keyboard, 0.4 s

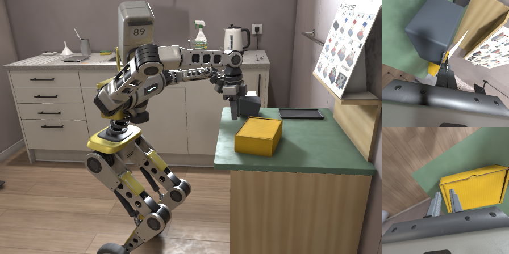R 152 405 1124, 8 100 -3, 42 0 91, 22. L 205 431 1547, 52 30 -80, 41 -91 -7, 0. Base. Camera 1348, -1 37 93, 100 4 0

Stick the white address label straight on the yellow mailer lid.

L> d4 r43 s37 e2
